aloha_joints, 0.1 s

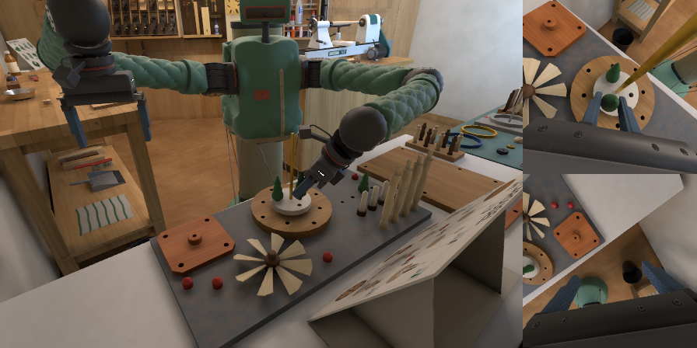R joints 117 58 -99 85 -77 104 -152, 816 -490 1071, 0 0 -100, 0 -100 0, 110. L joints 96 18 -91 73 128 -83 -76, 847 -108 908, -36 -44 -82, -77 63 0, 29. Torso joints 469. Camera 1395 -320 1287, -85 18 -50, 22 98 -2
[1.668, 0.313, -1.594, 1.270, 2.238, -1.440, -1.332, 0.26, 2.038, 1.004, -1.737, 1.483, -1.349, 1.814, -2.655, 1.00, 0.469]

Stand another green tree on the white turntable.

[1.662, 0.313, -1.594, 1.270, 2.233, -1.436, -1.332, 0.00, 2.038, 1.004, -1.736, 1.482, -1.349, 1.815, -2.656, 1.00, 0.469]
